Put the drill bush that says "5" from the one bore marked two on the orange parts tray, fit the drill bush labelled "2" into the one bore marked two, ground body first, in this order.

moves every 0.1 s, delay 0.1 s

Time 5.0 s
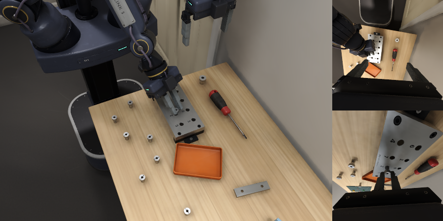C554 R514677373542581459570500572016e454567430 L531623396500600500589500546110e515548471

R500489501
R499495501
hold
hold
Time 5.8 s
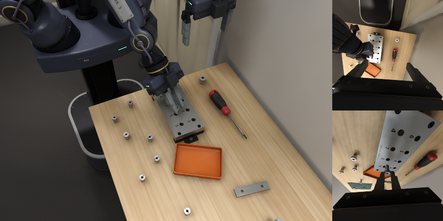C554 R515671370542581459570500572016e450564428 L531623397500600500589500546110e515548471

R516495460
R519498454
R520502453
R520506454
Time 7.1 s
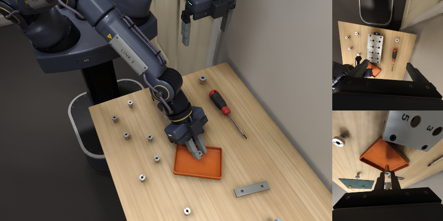C554 R529678336542581459570500572016e452584396 L531623397500600500589500546110e515548472

R500511501
R499513501
R499511501
R499507501
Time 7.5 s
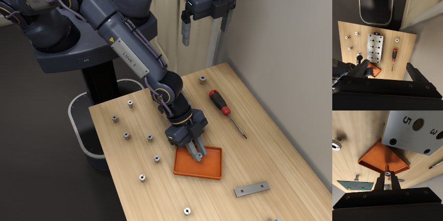C554 R530682336542581459570500572016e454586395 L531623396500600500589500546110e515548472

R499504500
hold
hold
hold
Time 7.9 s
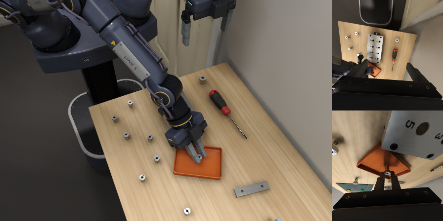C554 R530684336542581459570500572016e455588395 L531623397500600500589500546110e515548472

R499500501500500500519
hold
hold
hold
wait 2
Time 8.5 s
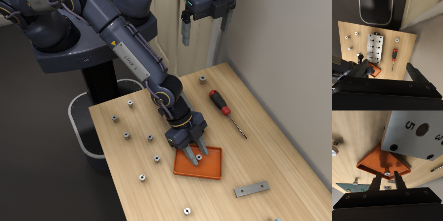C554 R530685336542581459570500572035e455588395 L531623396500600500589500546110e515548472

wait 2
R499492500
R498484499
R496474491
R493471480
R489479463
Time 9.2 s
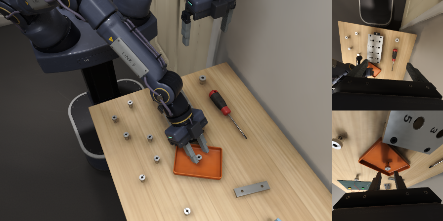C554 R529679335542581459570500572035e452585395 L531623397500600500589500546110e515548472

R486491451
R483498444
R484500445
R485503449
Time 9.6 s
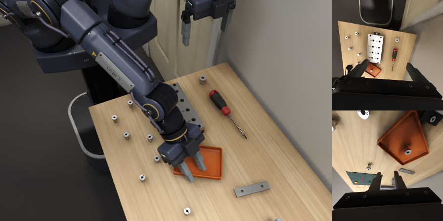C554 R524674314542581459570500572035e443593379 L531623396500600500589500546110e515548472

R487508458
R492511474
R496512489
R499508498
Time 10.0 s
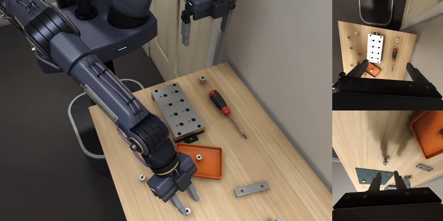C554 R519678299542581459570500572035e441604373 L531623396500600500589500546110e515548472

R499503500
hold
hold
hold
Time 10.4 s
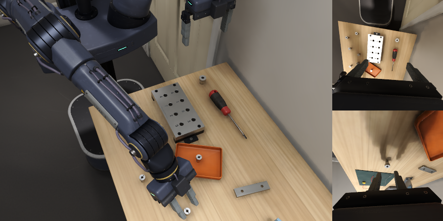C554 R519679298542581459570500572035e441605373 L531623396500600500589500546110e515548472

hold
hold
hold
R500498502
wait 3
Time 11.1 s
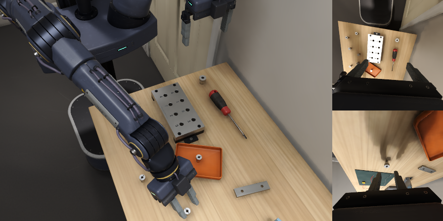C554 R520679298542581459570500572035e441605373 L531623396500600500589500546110e515548472

R500505500
R501510500
R500513501
R500510501
R499508501
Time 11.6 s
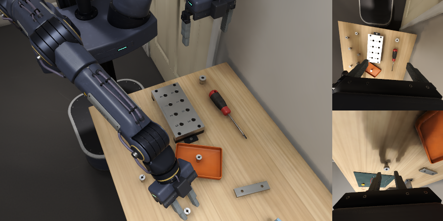C554 R520683298542581459570500572035e442608373 L531623396500600500589500546110e515548472

R499505500
hold
hold
R499499501
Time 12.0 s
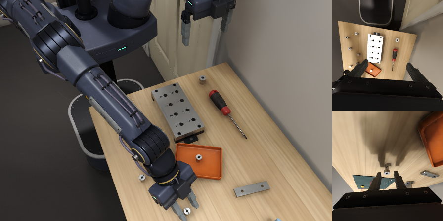C554 R520685298542581459570500572035e442610373 L531623396500600500589500546110e515548472

R499499501500500500464
hold
hold
hold
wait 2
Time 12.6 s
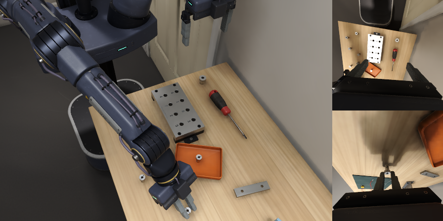C554 R520685298542581459570500572017e442610373 L531623396500600500589500546110e515548472

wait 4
R499493501
R499486501
R499475501
R499470501
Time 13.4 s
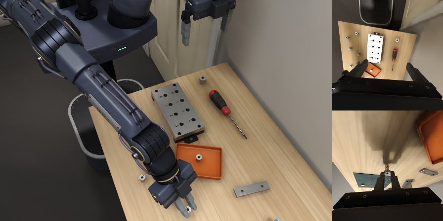C554 R520682298542581459570500572016e442608373 L531623396500600500589500546110e515548472

R499472501
R499480501
R499490501
R499496501
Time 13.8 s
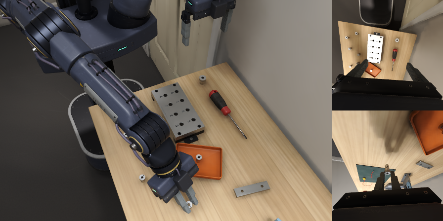C554 R520672298542581459570500572016e441602374 L531623396500600500589500546110e515548472

hold
hold
R498498506
R498496514
R497494526
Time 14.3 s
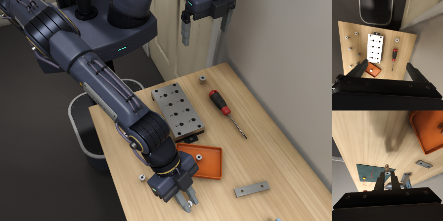C554 R520672299542581459570500572016e440601374 L531623396500600500589500546110e515548472

R497493536
R495493545
R495495551
R494497554
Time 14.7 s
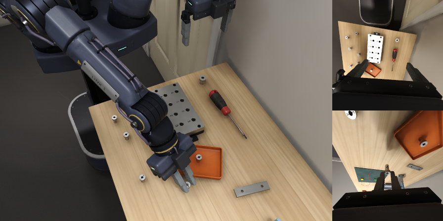C554 R519670312542581459570500572016e440587381 L531623396500600500589500546110e515548472

R494499555
R494499555
R495499553
R495499555
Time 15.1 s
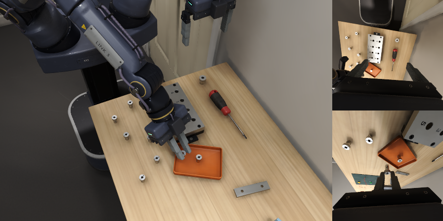C554 R517669337542581459570500572016e444571399 L531623396500600500589500546110e515548472

R495499554
R495500553
R495501553
R495503546
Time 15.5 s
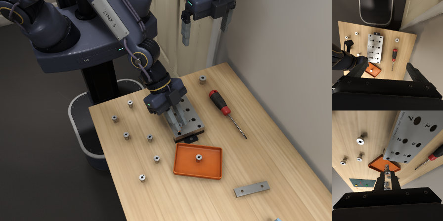C554 R516669357542581459570500572016e447565414 L531623396500600500589500546110e515548471

R495507539
R496511525
R498512512
R499508503
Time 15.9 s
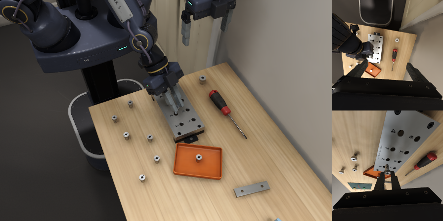C554 R514672372542581459570500572016e451564429 L531623397500600500589500546110e515548471

hold
hold
hold
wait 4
R498502500
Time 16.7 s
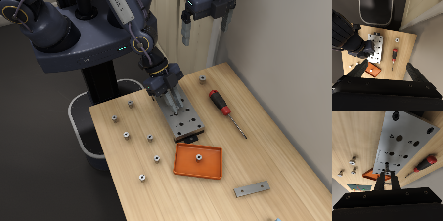C554 R514674373542581459570500572016e452566429 L531623397500600500589500546110e515548471

R498503500
R498504500
R499503500
R499503500
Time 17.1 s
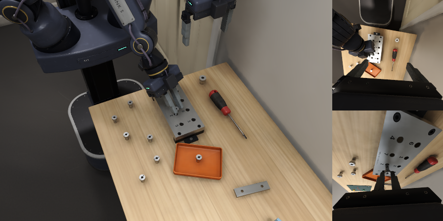C554 R514676373542581459570500572016e453566429 L531623397500600500589500546110e515548471

R499503500
hold
hold
hold
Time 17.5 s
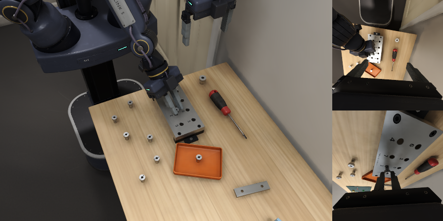C554 R514677373542581459570500572016e454567429 L531623397500600500589500546110e515548471

R499503500
R499506500
R499508500
R499507500
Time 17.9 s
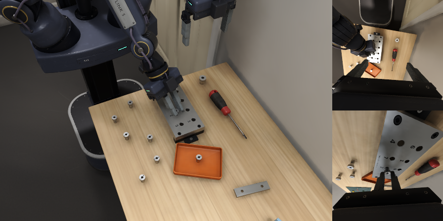C554 R514679373542581459570500572016e455568429 L531623397500600500589500546110e515548471

R499508500
R499506500
hold
hold
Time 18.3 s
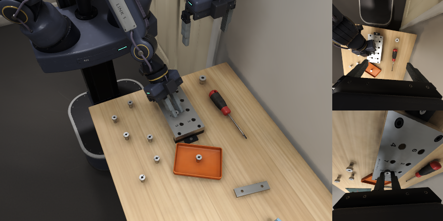C554 R514681373542581459570500572016e456570429 L531623397500600500589500546110e515548471

hold
R499501500
R499500500500500500519
hold
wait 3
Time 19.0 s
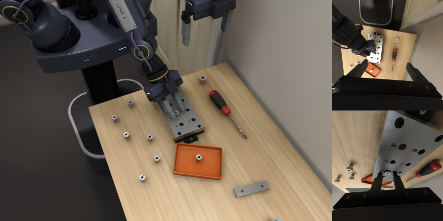C554 R514681373542581459570500572035e457570429 L531623396500600500589500546110e515548471

hold
R498498501
R498494501
R498488501
R498478501
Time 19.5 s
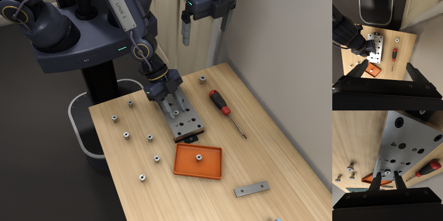C554 R514680373542581459570500571035e456570430 L531623397500600500589500546110e515548471

R495469501
R487461501
R480458501
R476462502
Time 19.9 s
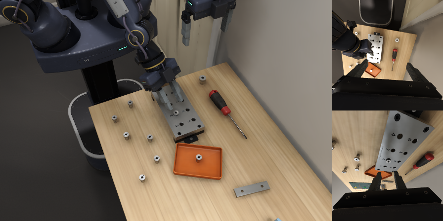C554 R510665373542581459570500572035e444558430 L531623397500600500589500546110e515548471

R477470502
R483480502
R490487501
R494493500
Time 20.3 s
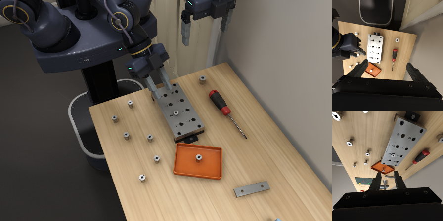C554 R503656374542581459570500572035e435552430 L531623397500600500589500546110e515548471

hold
hold
hold
hold
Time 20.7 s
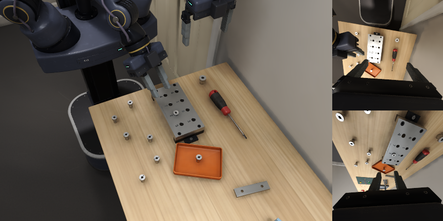C554 R502655374542581459570500572035e433551430 L531623396500600500589500546110e515548471

hold
hold
hold
hold
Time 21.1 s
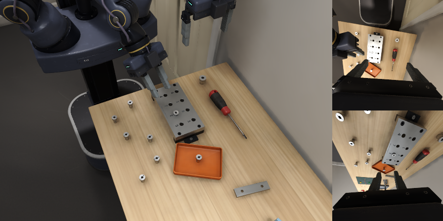C554 R502655374542581459570500572035e433551430 L531623396500600500589500546110e515548471

hold
hold
hold
hold
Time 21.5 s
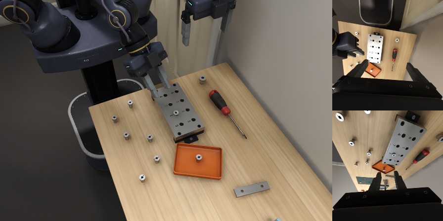C554 R502655374542581459570500572035e433551430 L531623396500600500589500546110e515548471

done
